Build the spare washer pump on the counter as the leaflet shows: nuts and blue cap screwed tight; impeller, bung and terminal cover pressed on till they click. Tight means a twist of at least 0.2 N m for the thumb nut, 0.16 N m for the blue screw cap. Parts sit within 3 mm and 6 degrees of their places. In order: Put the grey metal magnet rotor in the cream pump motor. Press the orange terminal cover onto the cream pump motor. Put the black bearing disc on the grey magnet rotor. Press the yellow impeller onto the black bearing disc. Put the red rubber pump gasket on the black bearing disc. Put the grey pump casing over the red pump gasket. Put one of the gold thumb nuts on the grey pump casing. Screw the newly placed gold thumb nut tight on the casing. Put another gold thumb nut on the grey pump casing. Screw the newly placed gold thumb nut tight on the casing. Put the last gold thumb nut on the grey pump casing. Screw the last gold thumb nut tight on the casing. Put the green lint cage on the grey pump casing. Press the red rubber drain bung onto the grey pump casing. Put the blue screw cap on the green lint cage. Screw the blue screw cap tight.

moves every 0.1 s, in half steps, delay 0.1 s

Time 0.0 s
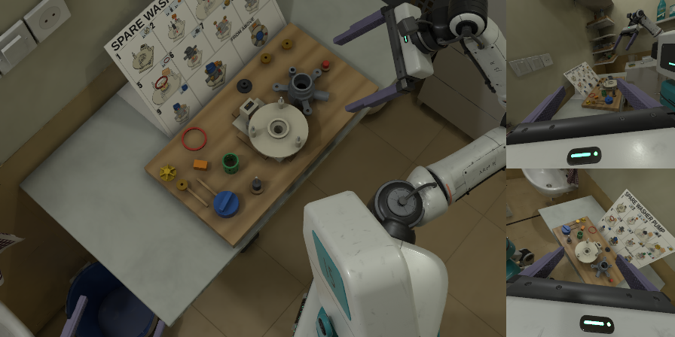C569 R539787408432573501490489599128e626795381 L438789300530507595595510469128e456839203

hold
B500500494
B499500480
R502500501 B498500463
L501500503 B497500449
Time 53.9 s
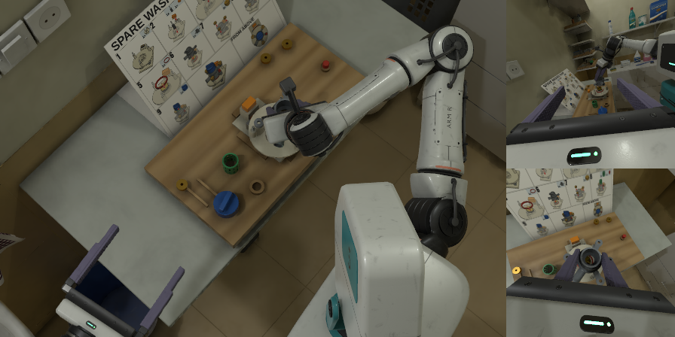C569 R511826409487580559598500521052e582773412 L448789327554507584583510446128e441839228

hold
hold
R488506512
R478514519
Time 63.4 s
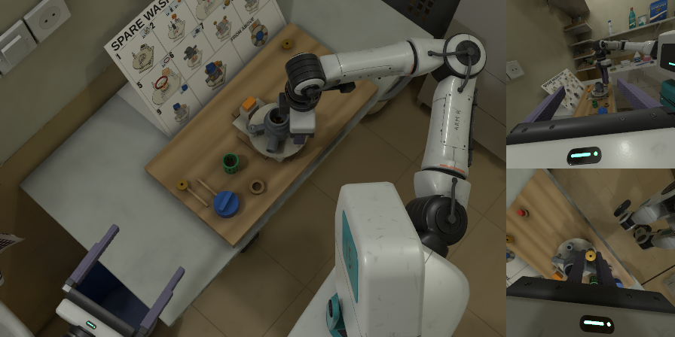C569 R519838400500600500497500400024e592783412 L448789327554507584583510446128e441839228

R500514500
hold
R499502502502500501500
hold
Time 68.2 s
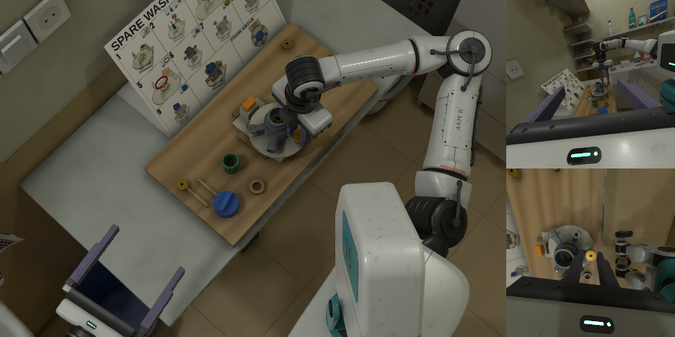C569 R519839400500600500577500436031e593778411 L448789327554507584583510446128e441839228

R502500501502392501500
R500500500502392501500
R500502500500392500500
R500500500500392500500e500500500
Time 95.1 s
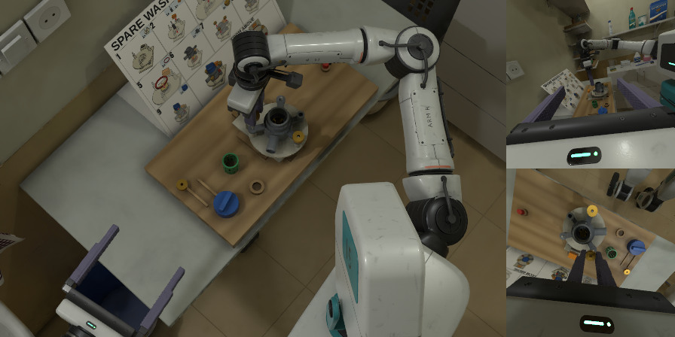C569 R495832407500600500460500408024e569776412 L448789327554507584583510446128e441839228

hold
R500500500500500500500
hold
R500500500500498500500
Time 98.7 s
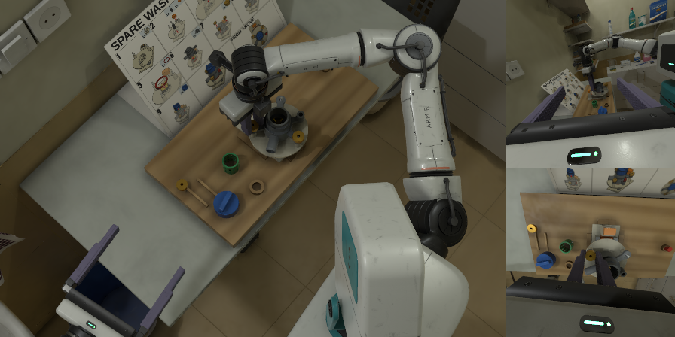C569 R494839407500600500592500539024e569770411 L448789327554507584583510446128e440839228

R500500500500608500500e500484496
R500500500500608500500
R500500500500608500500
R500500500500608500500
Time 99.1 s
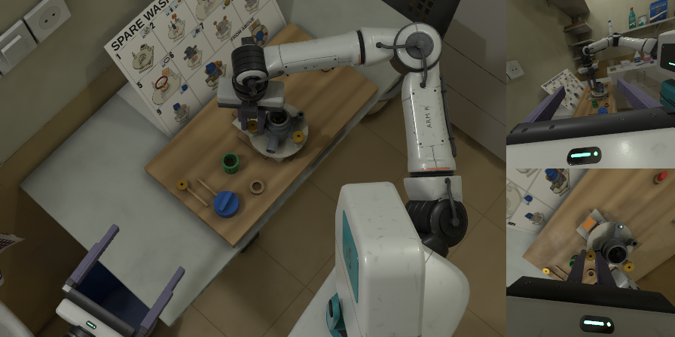C569 R494839407500600500595500468024e569768410 L448789327554507584583510446128e441839228

R500500500500608500500e501484494
R500500500500608500500
R500500500500602500500
R500500500500562500500
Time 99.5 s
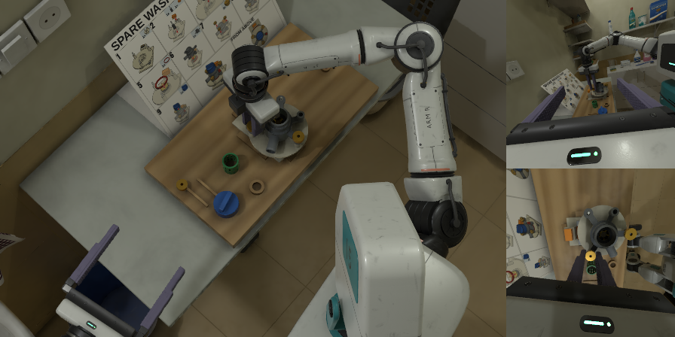C569 R494839407500600500542500409024e569765409 L448789327554507584583510446128e441839228

R500500500500520500500
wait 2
R499500502500500500510
R500500500500500500507
hold
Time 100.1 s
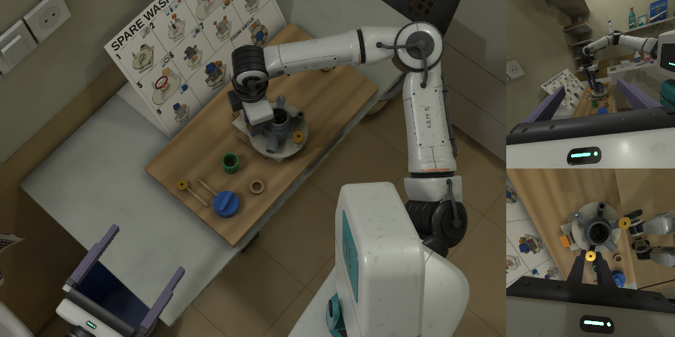C569 R494839407500600500533500406026e569765409 L448789327554507584583510446128e441839228

hold
R500500500500476500500
R500500500500432500500
R500500500500402500500e501508503
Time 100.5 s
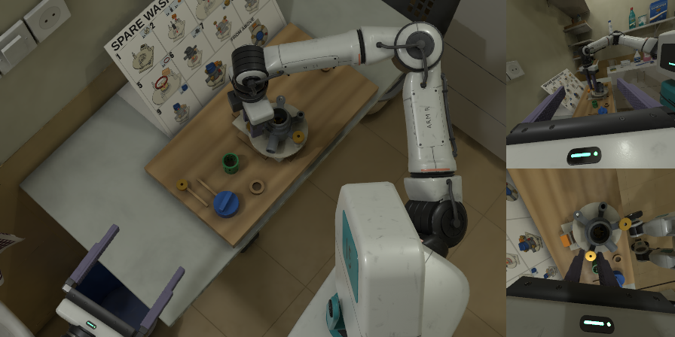C569 R494839407500600500547500412031e569766409 L448789327554507584583510446128e441839228

R500500500500394500500
R500500500500392500500
R499500502500392500500
R499500502500392500500e501506503
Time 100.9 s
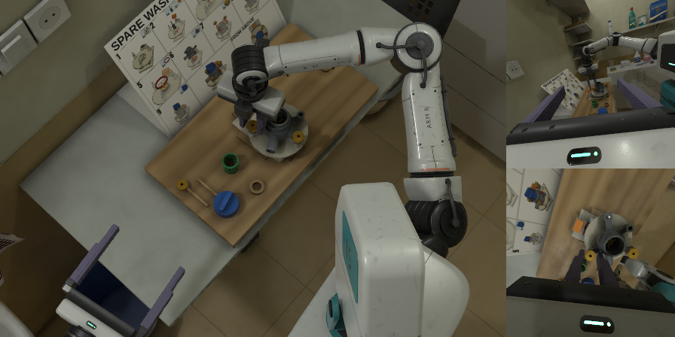C569 R494839407500600500596500474031e569769410 L448789327554507584583510446128e440839228

R502500501500392500500
R501498498500392500500
R500500500500392500500
R500502500500392500500
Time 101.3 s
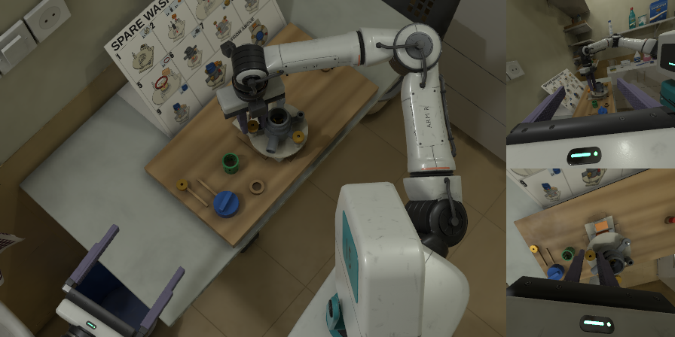C569 R494839407500600500584500554031e569771411 L448789327554507584583510446128e440839228

R500500500499394502500e501508503
R500500500499394502500
R500500500500392500500
R500500500500392500500
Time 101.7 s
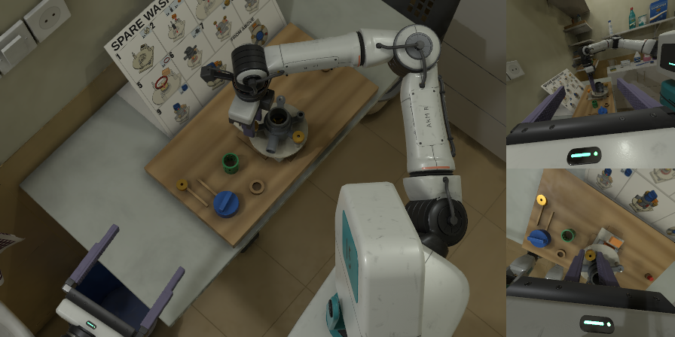C569 R494839407500600500508500600031e569773412 L448789327554507584583510446128e440839228

R500500500500392500500e497504501
R500500500500392500500
R500500500500392500500
R500502500500394500500
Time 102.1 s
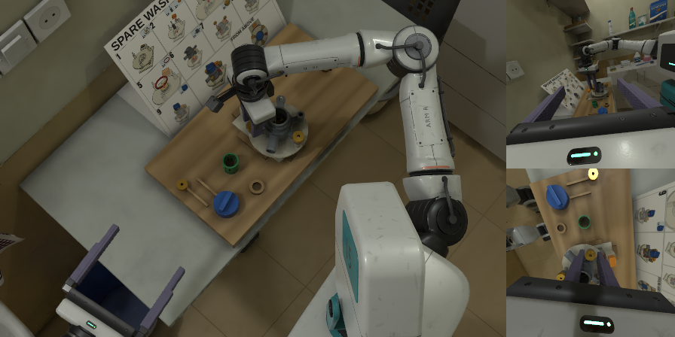C569 R494839407500600500432500573031e569775412 L448789327554507584583510446128e441839228

R500500500500394500500e502504501
R500500500500392500500
R500500500500392500500
R500500500500392500500
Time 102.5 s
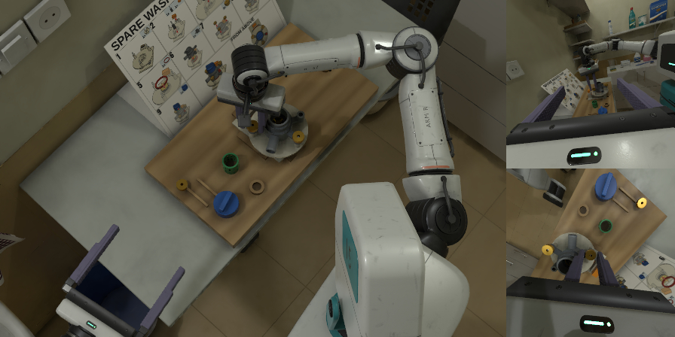C569 R494839407500600500400500510031e569777412 L448789327554507584583510446128e440839228

R500500500500392500500e497504501
R500500500500392500500
R500500500500392500500
R500500500500394500500
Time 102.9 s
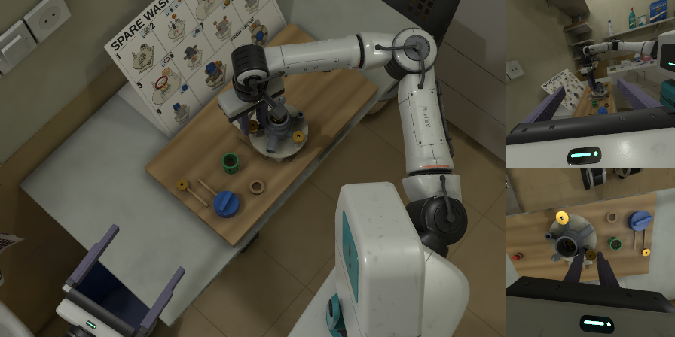C569 R494839407500600500433500426031e569778413 L448789327554507584583510446128e441839228

R500500500500394500500e500500500
R500500500500418500500
R500500500500460500500
hold
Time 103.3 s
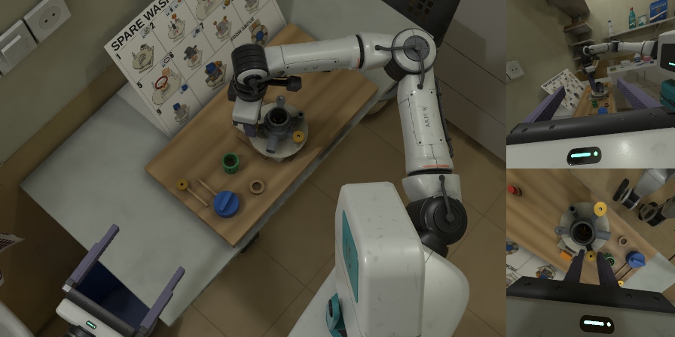C569 R494839407500600499484499401031e569779413 L448789327554507584583510446128e441839228

R500500500
R500500500500502500469
hold
hold
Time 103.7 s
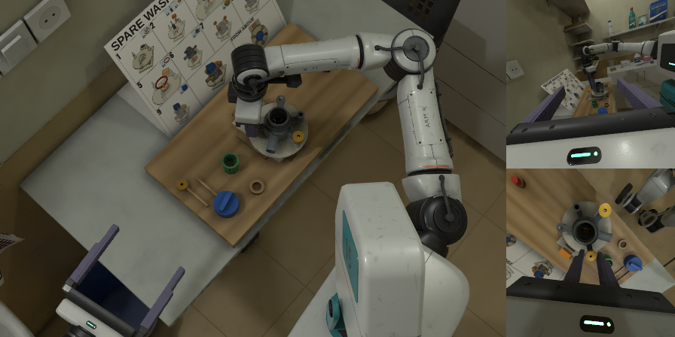C569 R494839407500600499485499401030e569779413 L448789327554507584583510446128e441839228

hold
hold
hold
R499500502502524501500
R499500502502568501500
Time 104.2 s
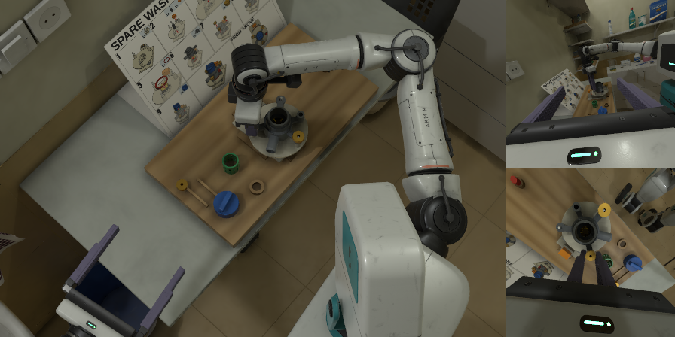C569 R494839407500600499477499403024e569779413 L448789327554507584583510446128e441839228

R499500502501600498500
R499500502501608498500e499490497
R499500502500608500500
R499500502502610501500
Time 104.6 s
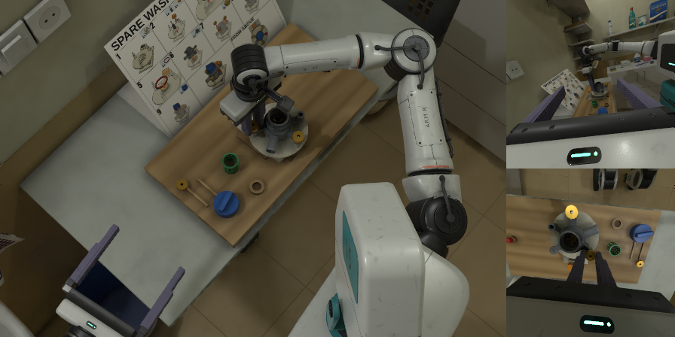C569 R494839407500600499410500457024e569778413 L448789327554507584583510446128e440839228

R499500502503610499500
R499500502501608498500e499488497
R501500503500608500500
R501500503500610500500
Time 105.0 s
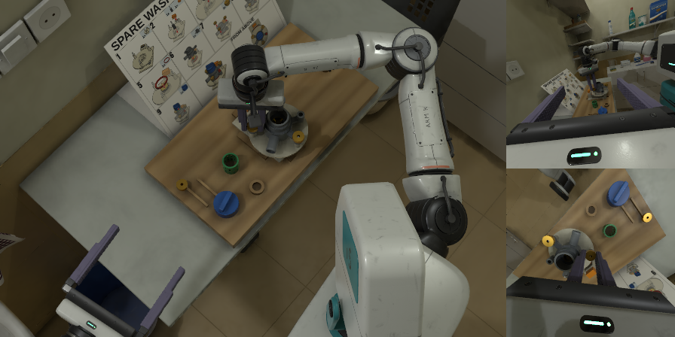C569 R494839407500600500407500538024e569776412 L448789327554507584583510446128e440839228

R501500503501610498500
R499500502501610498500e502486496
R500500500500610500500
R502498501500608500500
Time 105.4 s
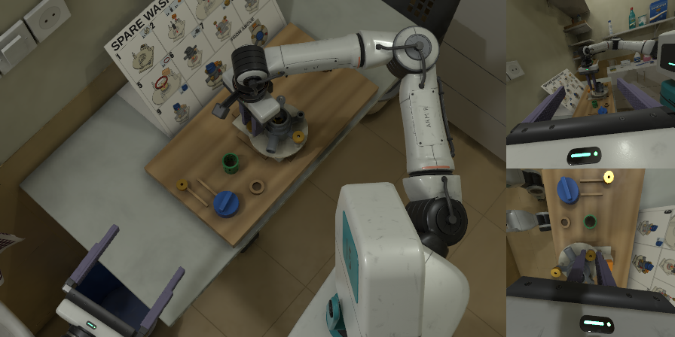C569 R494839407500600500467500594024e569774412 L448789327554507584583510446128e440839228

R502498501500608500500
R502498501498610499500e502486496
R500498500498610499500
R500498500500608500500
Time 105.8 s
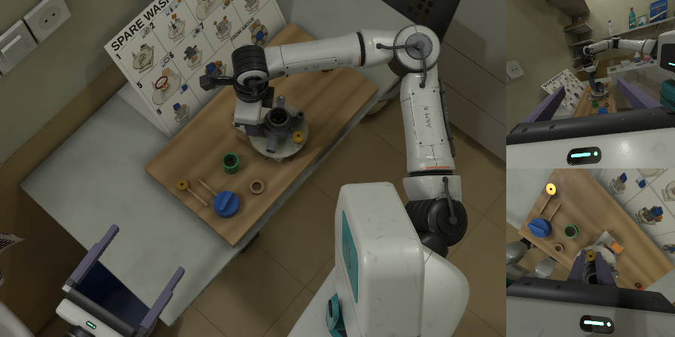C569 R494839407500600500538500592024e570772411 L448789327554507584583510446128e440839228

R500498500500608500500
R502498501500610500500e500486496
R502498501500610500500
R500498500498608499500
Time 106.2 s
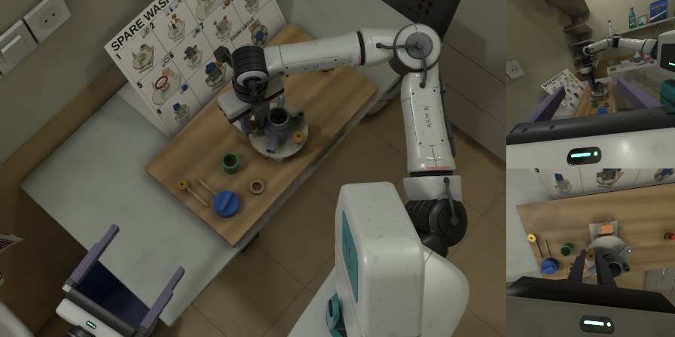C569 R494839407500600500594500533024e570770410 L448789327554507584583510446128e441839228

R500498500500608500500
R500498500500610500500e501484494
R500498500500610500500
R500498500500608500500
